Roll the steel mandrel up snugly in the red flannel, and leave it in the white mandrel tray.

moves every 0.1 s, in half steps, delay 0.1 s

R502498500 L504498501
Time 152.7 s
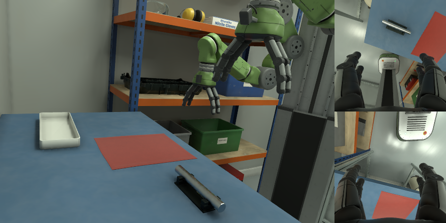C513 R542550496500600500574500432126t518426647i518574647m482574647r482426647e611513518 L548509385500600500426500568126t518574647i518426647m482426647r482574647e616462418

B503499498
B509496493
B518492485
B527488478
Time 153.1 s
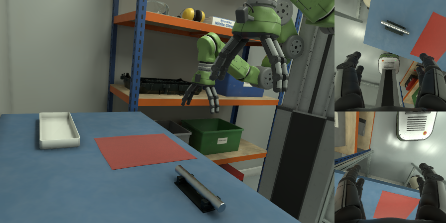C513 R541549497500600500573500431126t518426647i518574647m482574647r482426647e610513518 L545509385500600500427500569126t518574647i518426647m482426647r482574647e614462418

B535484472
R492504499 B541481467
B545479462
B549478459
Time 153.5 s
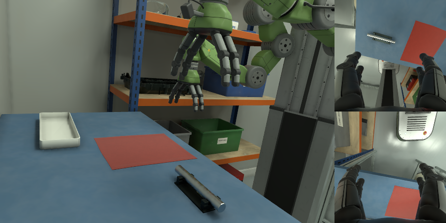C513 R526549500500600500567500426126t518426647i518574647m482574647r482426647e597513516 L522509388500600500433500574126t518574647i518426647m482426647r482574647e592462416

B550477459
B550477459
B548478460
B544479463
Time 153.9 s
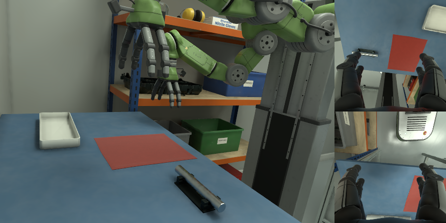C513 R502550508500600500556500417126t518426647i518574647m482574647r482426647e577513515 L483509399500600500444500583126t518574647i518426647m482426647r482574647e560462416

B539481468
B533485473
B525489479
B517493486
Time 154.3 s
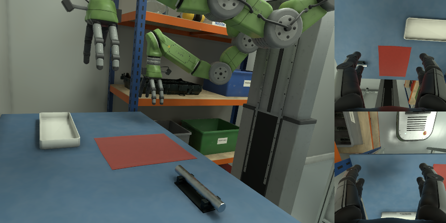C513 R487550517501600500548500412126t518426647i518574647m482574647r482426647e562513515 L456510409501600500452500588126t518574647i518426647m482426647r482574647e535462419

B508497494
hold
hold
hold
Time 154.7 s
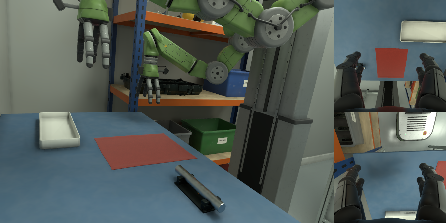C513 R485549518500600500547500412126t518426647i518574647m482574647r482426647e558513516 L453509411500600500453500588126t518574647i518426647m482426647r482574647e529462420

hold
hold
hold
hold
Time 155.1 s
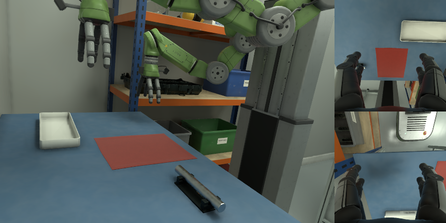C513 R485550518500600500547500412126t518426647i518574647m482574647r482426647e557513516 L453509411500600500453500588126t518574647i518426647m482426647r482574647e528462420

hold
hold
R501500492500494500500t500504500i500496500m500496500r500504500 L517504493500494500500t500495500i500505500m500505500r500495500
R495502485500486500500t500510500i500490500m500490500r500510500 L527512486500486500500t500490500i500510500m500510500r500490500
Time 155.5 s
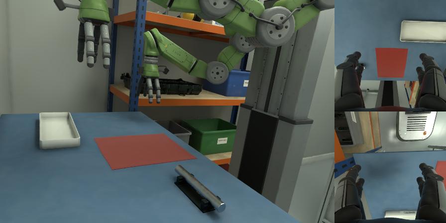C513 R485550518500600500547500412126t518426647i518573647m482573647r482427647e557513516 L453509411500600500453500588126t518574647i518426647m482426647r482574647e528462420

R491502480500480500500t500512500i500489500m500489500r500511500e490494500 L536520482500480500500t500489500i500512500m500512500r500488500
R490502476500474500500t500510500i500489500m500489500r500511500 L545524477500474500500t500490500i500511500m500511500r500489500
R489502470500468502500t500507500i500489500m500489500r500511500 L554528473500468500500t500493500i500511500m500511500r500489500
R488504465500466502500t500505500i500489500m500489500r500511500 L560532470500466498500t500495500i500511500m500511500r500489500
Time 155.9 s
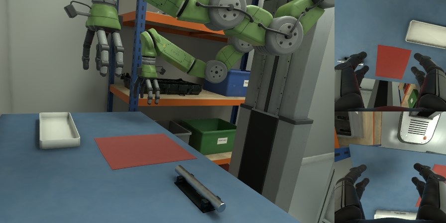C513 R482551513501600500562500421103t518440647i518559647m482559647r482440647e556512516 L461514407500600500438500579103t518560647i518441647m482441647r482559647e535468419

R486504463500464500500t500505500i500489500m500489500r500511500 L562534468500464498500t500495500i500511500m500511500r500489500
R483504460500464500500t500506500i500489500m500489500r500511500 L562534468500464500500t500494500i500511500m500511500r500489500
R483506458500464502500t500507500i500489500m500489500r500511500 L562534468500464498500t500492500i500511500m500511500r500489500
R485506459498464502500t500508500i500489500m500489500r500511500 L562536468500464498500t500491500i500512500m500512500r500488500
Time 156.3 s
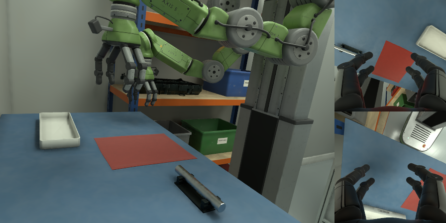C513 R479552506501600501579500438085t518446647i518547647m482547647r482453647e551513516 L473521401499600500421499562085t518554647i518453647m482453647r482547647e546479417

R487506457498466500500t500509500i500489500m500489500r500511500 L562536468500464498500t500491500i500512500m500512500r500488500
R491504458500466502500t500509500i500495500m500495500r500505500 L562536468500464498500t500491500i500511500m500511500r500489500
R497504459500464502500t500509500i500495500m500495500r500505500 L562536468500464498500t500492500i500505500m500505500r500495500
R503506460498464500500t500510500 L564536469498464498500t500490500i500504500m500504500r500496500
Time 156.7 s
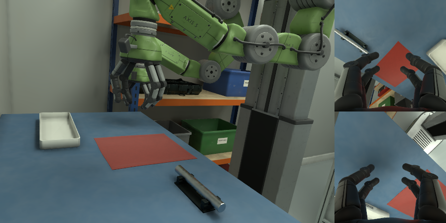C513 R476554495500600501594500465060t518459647i518535647m482535647r482465647e547513514 L488529393499600500406499535057t518541647i518468647m482468647r482532647e558487416

R509508461498464500500t500503499i500492498m500492498r500508498 L564536469498464498500t500497499i500505499m500505499r500495499
R515508462500464502500t500513497i500478494m500478494r500522494 L562534468500464498500t500488497i500521494m500521494r500479494
R521508463500464502500t500503500i500497500m500497500r500503500 L562534468500464498500t500496500i500501500m500501500r500499500
R523506463500466500500i500507502m500507502r500493502 L562534470500464500500t500496501i500495501m500495501r500505501
